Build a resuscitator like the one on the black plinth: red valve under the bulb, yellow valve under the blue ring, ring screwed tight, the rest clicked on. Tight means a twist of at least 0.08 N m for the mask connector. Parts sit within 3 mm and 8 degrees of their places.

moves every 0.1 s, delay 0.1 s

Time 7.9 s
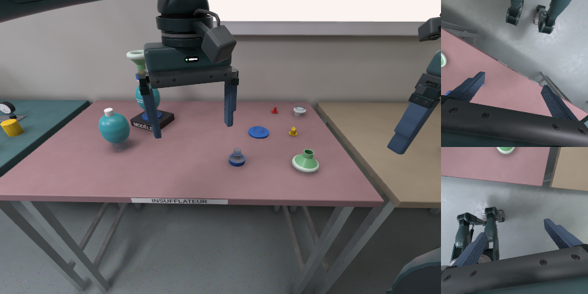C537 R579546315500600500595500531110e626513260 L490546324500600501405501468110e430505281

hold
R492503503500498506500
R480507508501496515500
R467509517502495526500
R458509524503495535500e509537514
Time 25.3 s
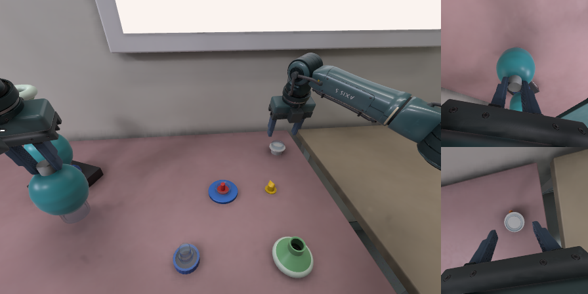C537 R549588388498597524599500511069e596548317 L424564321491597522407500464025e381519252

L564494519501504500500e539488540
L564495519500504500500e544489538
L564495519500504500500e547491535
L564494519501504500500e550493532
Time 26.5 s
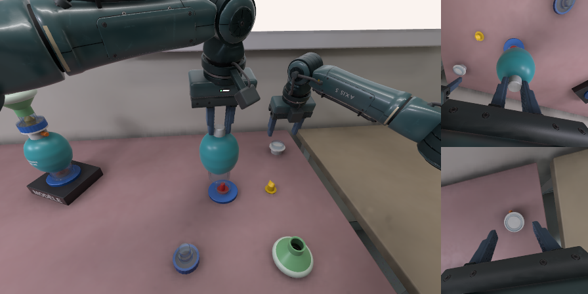C537 R549588388498597524599500511069e596548317 L501559344495597523402499480025e443514287

L501504502501500499500
hold
hold
hold
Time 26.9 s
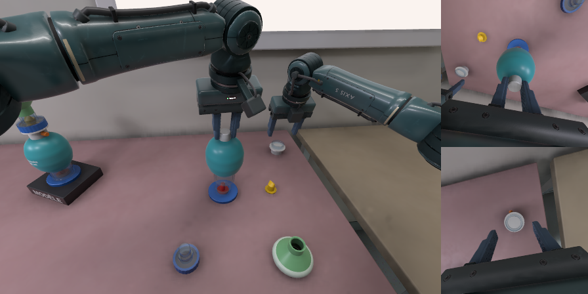C537 R549588388498597524599500511069e596548317 L502562345496597524402500481025e444515288

hold
L499500500
L498501500
L498503501
L498504501
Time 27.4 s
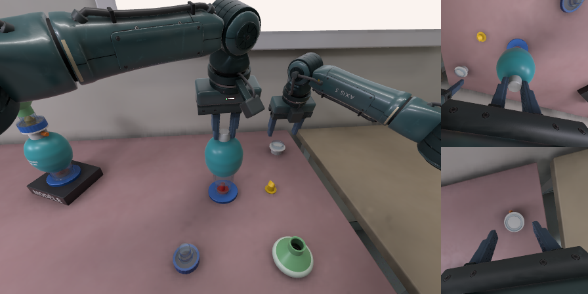C537 R549588388498597524599500511069e596548317 L502563345496597524402500481025e444515288

L498504501
L499504500
L500505500
L500505500
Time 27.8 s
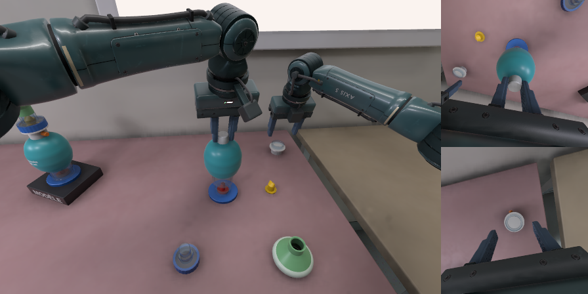C537 R549588388498597524599500511069e596548317 L501564345496597524402500481025e443516288

L500506500
L500506500
L500506500
L500505500
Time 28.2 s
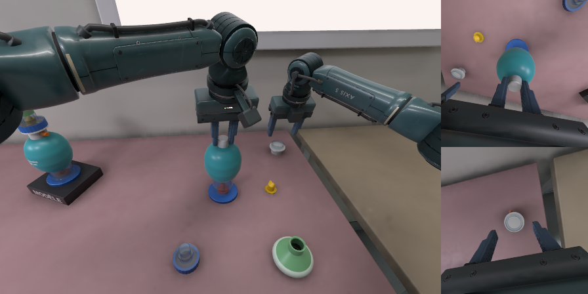C537 R549588388498597524599500511069e596548317 L501567345496597524402500480025e443518289

L500505500
L500505500
L500505500
L500506500
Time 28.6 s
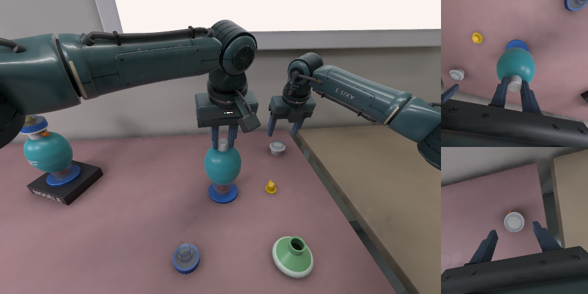C537 R549588388498597524599500511069e596548317 L501569346496597524402500481025e443519289

L500506500
L500506500
L500505500
L500506500
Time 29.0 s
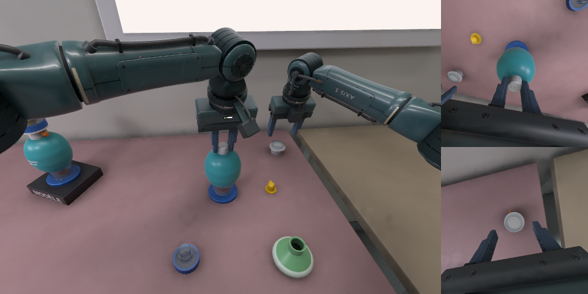C537 R549588388498597524599500511069e596548317 L501572345496597524402500480025e442520289

L500506500
L500506499
L500508500
L500510500
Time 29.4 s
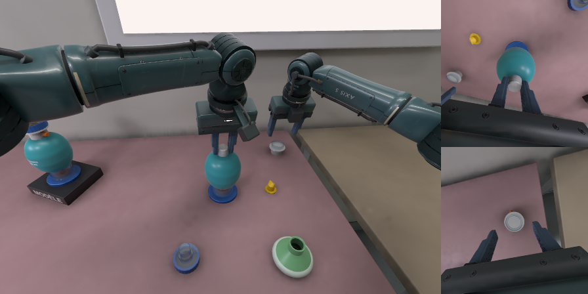C537 R549588388498597524599500511069e596548317 L501573346496597524402500480025e442521290

L500512500
L500514500
L500516500
L500519500
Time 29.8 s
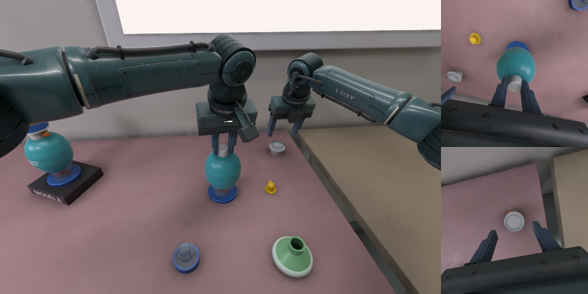C537 R549588388498597525599500511069e596548317 L501573346496597525402501480025e442521290

L500521499e500506502
L500501501e501501500
R500502502
hold
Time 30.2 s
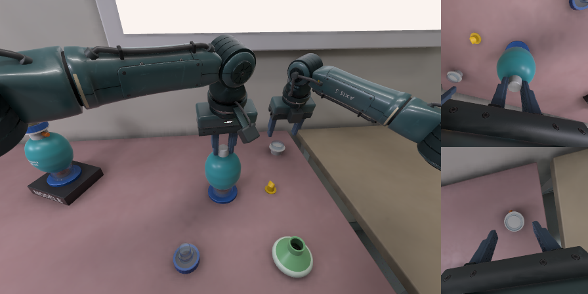C537 R549589388498597524599500511069e596548317 L501573346496597525402501480025e442521290

hold
hold
hold
L500500500500500500500
hold
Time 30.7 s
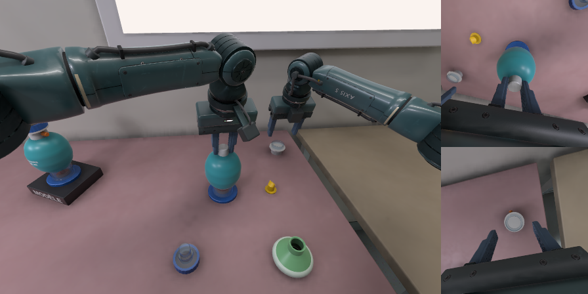C537 R549588388498597524599500511069e596548317 L502573346496597525402501480025e442521290

hold
hold
L500500500500500500521
hold
hold
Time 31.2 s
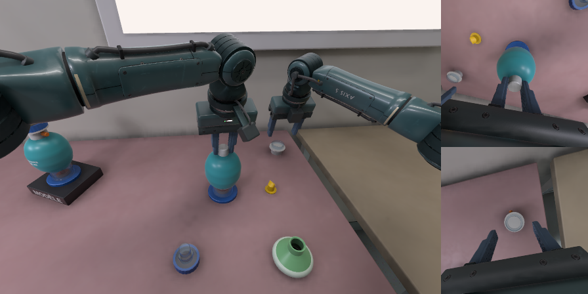C537 R549589388498597524599500511069e596548317 L502573346496597525402501480028e442521290

hold
hold
hold
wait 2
R500508501 L500489496499500500500
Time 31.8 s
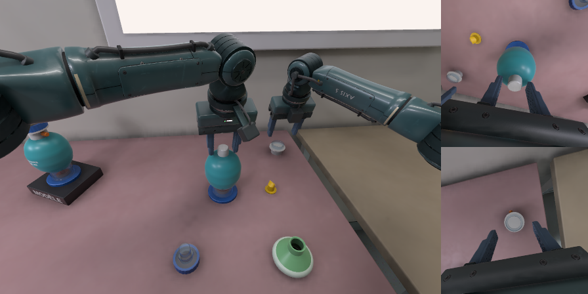C537 R549589388498597524599500511069e596548317 L501573346496597525402501480046e442521290

R499516502 L500479493498499498540
R499523503 L496479494497492487540
R498524504 L490490497494484473540
R499522504 L485504501489478464540
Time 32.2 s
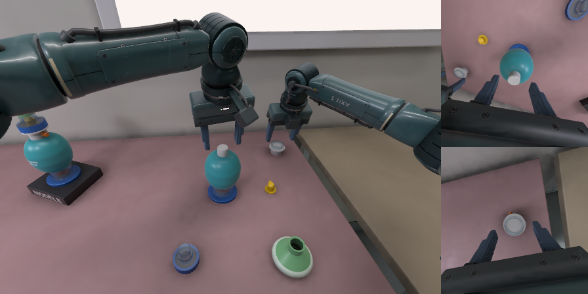C537 R549596389498597524599500511069e595550317 L500566344506597522404512473063e438519289

R499516504 L484514503484477461540e442541494
R500509502 L484519504480477461533
L483518504476478461500
L482517504472481463500
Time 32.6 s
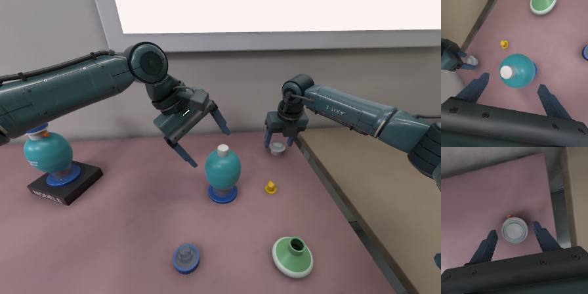C537 R549601390498597524599500511069e594553317 L494572345553584510437547439099e416535286

L481516505470484464500
L481515504467487466500
L480515504464491467500
L480513504463495468500
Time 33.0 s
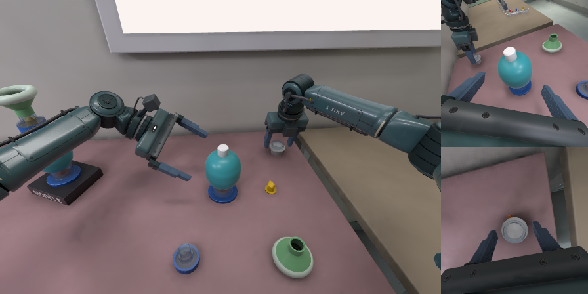C537 R549601390498597524599500511069e595553317 L486578347588547496477535409110e407558281

L483512504465498471500
L496510501476500481500e526525503
L508507498487501490500e520518502
L510503498e512510502
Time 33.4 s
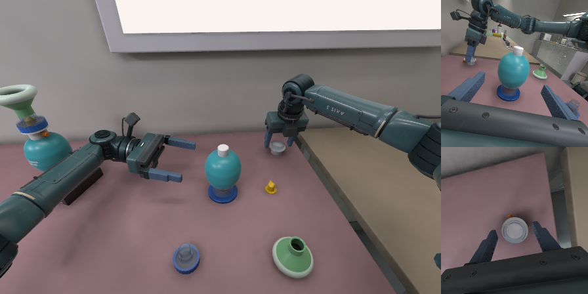C537 R549601390498597524599500511069e594552317 L481583347599509486486501401110e416572281

Le505503501
hold
L500500500500500500500
R500501500500500500460
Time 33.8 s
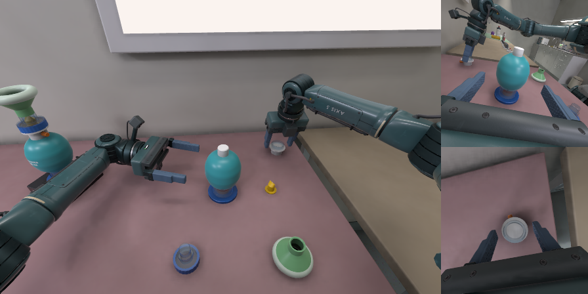C537 R549601390498597524599500511069e594553317 L483583347599507485485499401110e419575281

R500500500500500500460
R500500500500500500460
R500500500500500500460
R500500500500500500460
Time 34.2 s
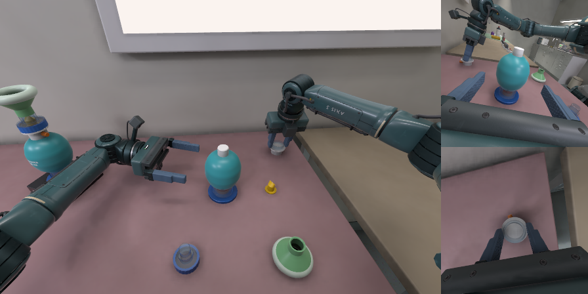C537 R549601390498597524599500511042e594553317 L483583347599507485485499401110e419575281

R500500500500500500490
R500498500500500500490
R500488500500500500490
R498476499
R492461493500499500500
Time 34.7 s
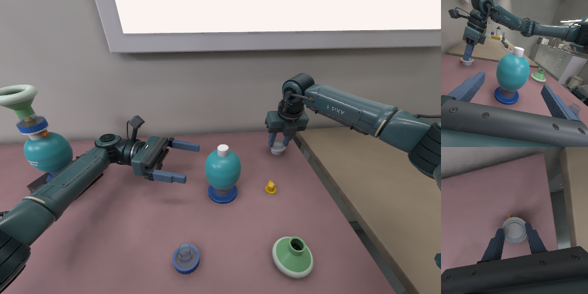C537 R549600390498597524599500511041e594552317 L483583347599507485485499401110e419575281

R484452485500497500500
R477448479500496500500
R472450475500496500500
R468455470499495500500
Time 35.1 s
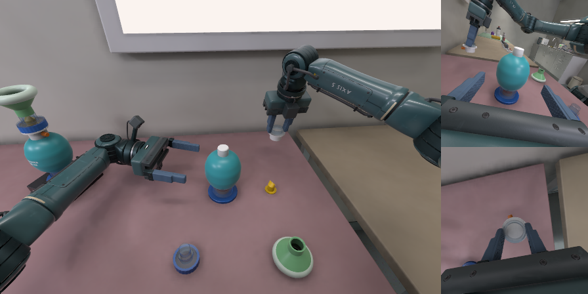C537 R543581385497597525599500515041e594546318 L483583347599507485485499401110e419575281

R465461466499494500500
R461469462499494500500
R457476460500493500500
R455481459500492500500e483484507
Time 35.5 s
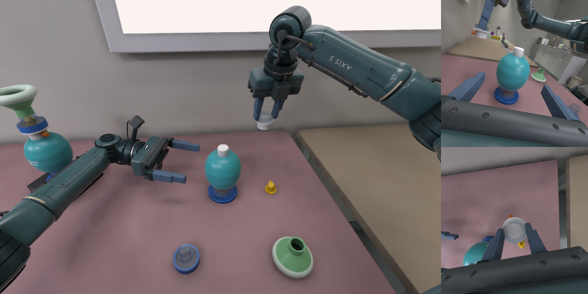C537 R529565370495597524598499522041e589540321 L483583347599507485485499401110e419575281

R455485458500493501500e482479506
R457489458499493501500e480476505
R460495461499493500500e479481505
R473505474500495500500
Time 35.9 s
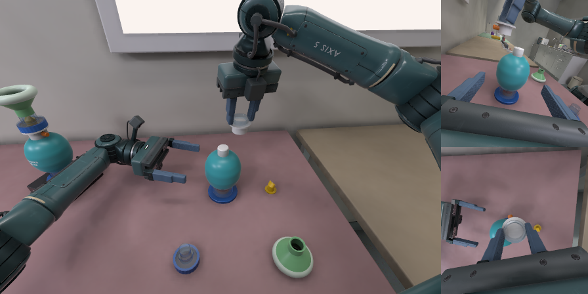C537 R510558353493597523595499532041e582532323 L483583347599507485485499401110e419575281

R486513487
R496511497
hold
hold
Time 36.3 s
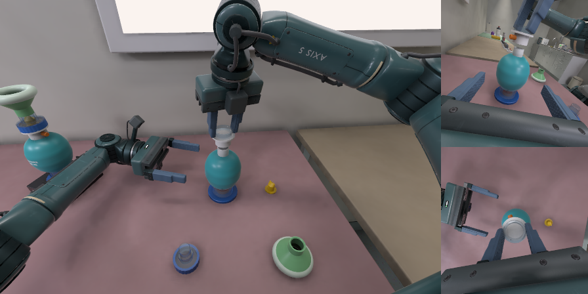C537 R503561346492597523593499536041e578531324 L483583347599507485485499401110e419575281

hold
R501501500
R500503499499500500500
R500504498
R500505499
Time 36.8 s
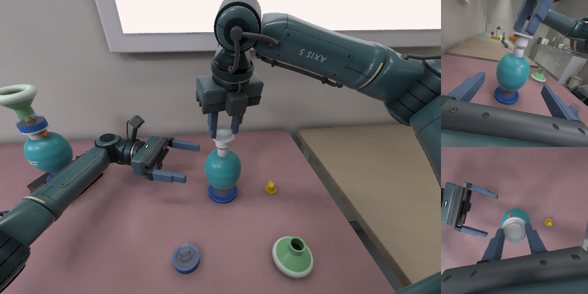C537 R503562345492597523593500536041e578531324 L483583347599507485485499401110e419575281

R500505500
R500505500
R500505500
R500505500
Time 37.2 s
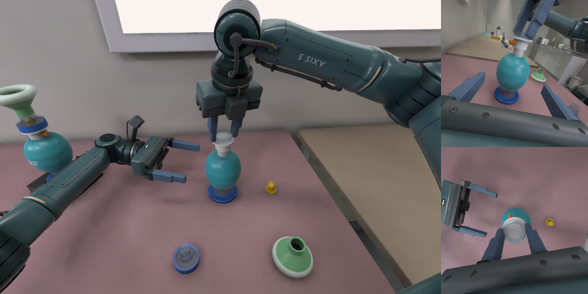C537 R503564345492597522593500536041e578532324 L483583347599507485485499401110e419575281

R500505500
R500505500
R500504500
R500504500
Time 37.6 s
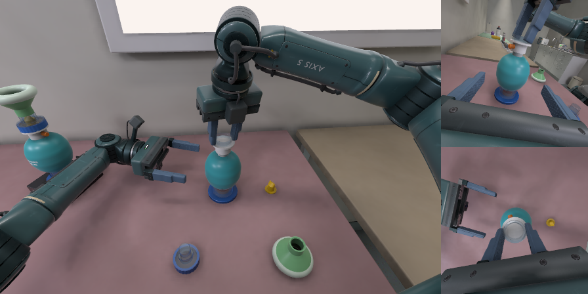C537 R503566345492597522593500536041e578533324 L483583347599507485485499401110e419575281

R500504500
R500504500
R500503500
R500503500
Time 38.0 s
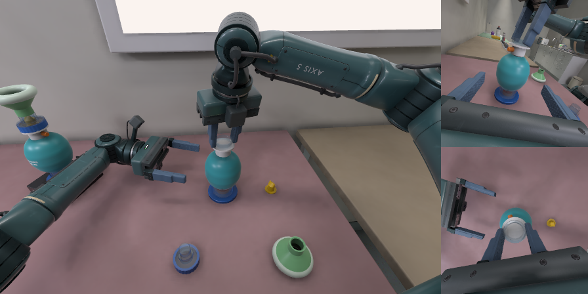C537 R503568345492597522593500536041e579534324 L483583347599507485485499401110e419575281

R500504500
R500505500499500500500
R500506500
hold
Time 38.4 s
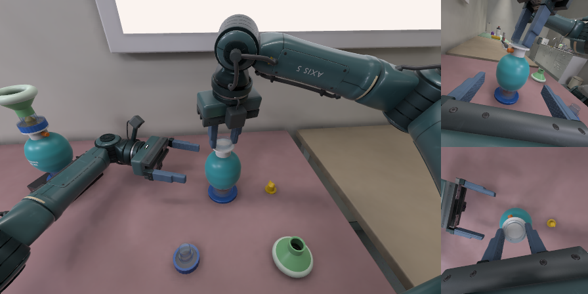C537 R503568345492597523593500536041e579534325 L483583347599507485485499401110e419575281

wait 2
R500508500
R500510499
R500511499
R500513499 L500501501
hold
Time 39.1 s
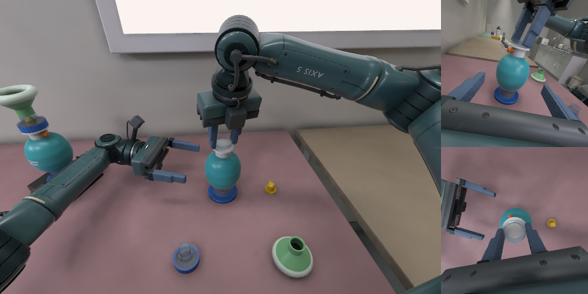C537 R503568345491597523593500536041e579534325 L483583347599507485485499401110e419575281

hold
R501515500
R501516500
R501518500497499499500
R501520500
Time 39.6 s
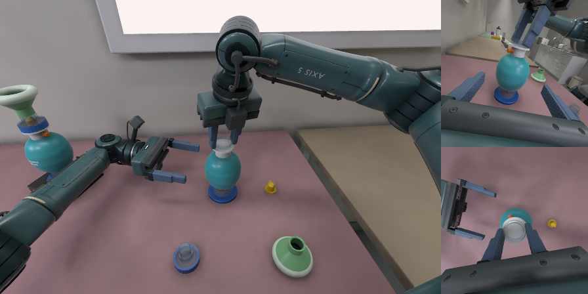C537 R503568346491597524593500536041e579535325 L483583347599507485485499401110e419575282

hold
hold
hold
R501509500499500499500
R501501500500500500500
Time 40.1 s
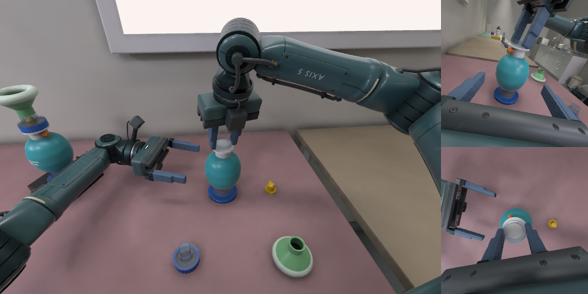C537 R503569346490597524593500536041e579535325 L483583348599507485485499401110e419575282

R501499501
R500499500500500500522
R500499500
hold
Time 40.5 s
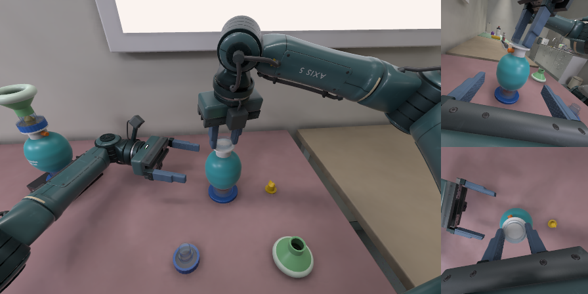C537 R503569345490597523593501536041e580535324 L483583347599507485485499401110e419575281

hold
hold
hold
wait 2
R501490498
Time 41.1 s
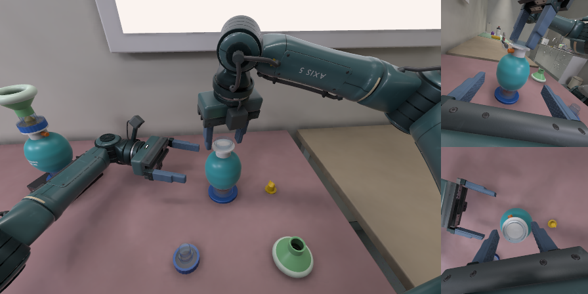C537 R503568345490597524593500536063e580535324 L483583347599507485485499401110e419575281

R505481496500500500480
R521481496500499499500
R539490497500497499500
R551504499500496500500
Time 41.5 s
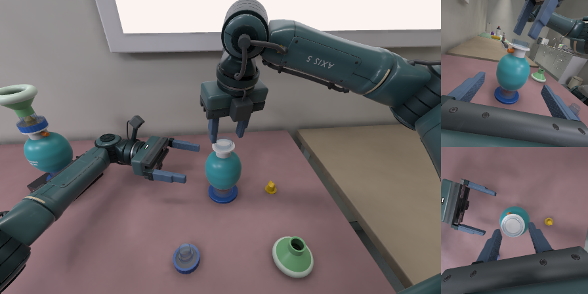C537 R507563344491597524593500537048e582532323 L483583347599507485485499401110e419575281

R553518500500496500500
R548532500499497499500
R540542500499497499500
R531548500499497499500
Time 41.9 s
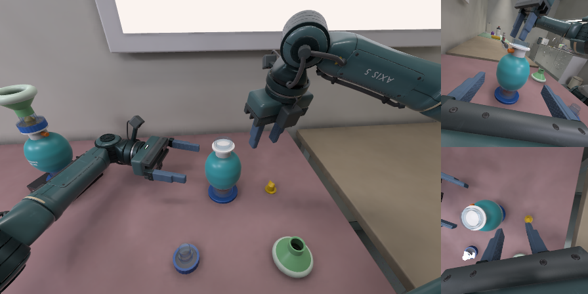C537 R527569344490597523591500542043e601538313 L483583347599507485485499401110e419575281

R524548501500498499500
R514539503
R505526503
R500513502
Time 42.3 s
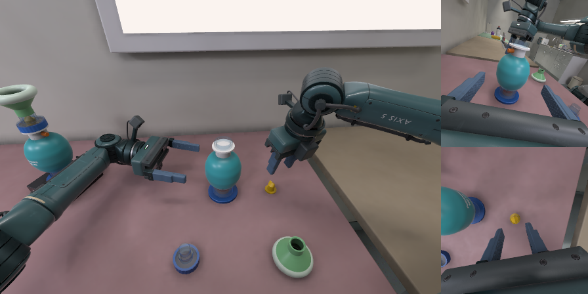C537 R537588344490597522590499544043e611545304 L483583347599507485485499401110e419575281

hold
hold
hold
R498508501e498498502
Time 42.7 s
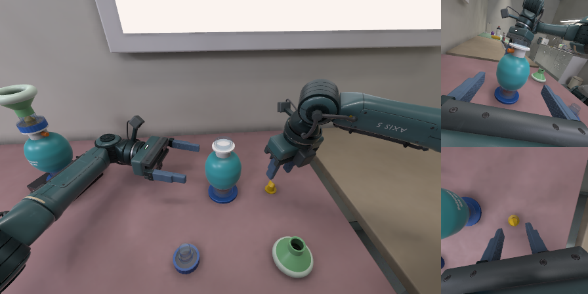C537 R538591345490597522590499544043e611546304 L483583347599507485485499401110e419575281

R497517502
R496523504
R496525504
R497523504
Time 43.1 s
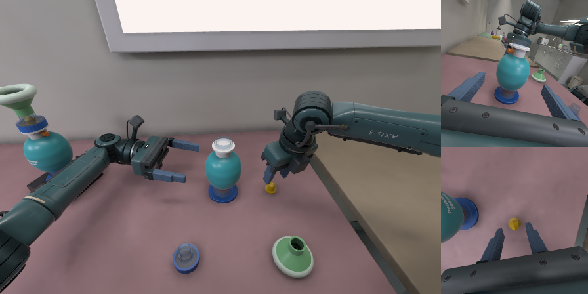C537 R536598346490597522590499544043e610546305 L483583347599507485485499401110e419575281

R498517503
R499509502
hold
hold
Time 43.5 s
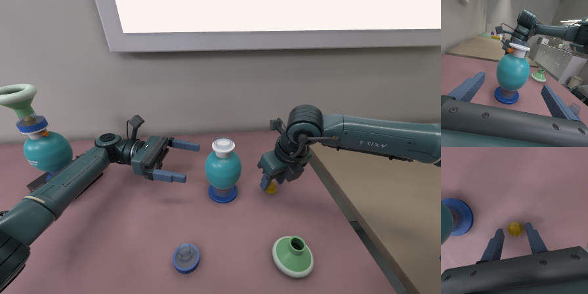C537 R536604347490597522590499544043e609549306 L483583347599507485485499401110e419575281

hold
R500500500500500500472
hold
hold
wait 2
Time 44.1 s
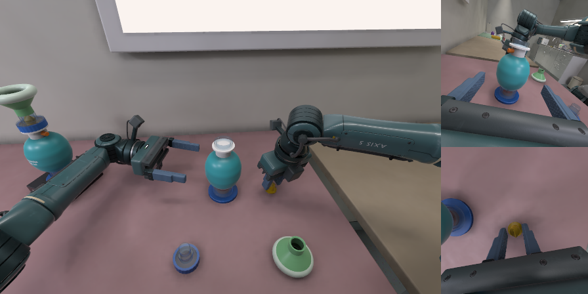C537 R535604347490597522590499544025e609549306 L483583347599507485485499401110e419575281

hold
R500493500
R500481500
R496464500500498500500
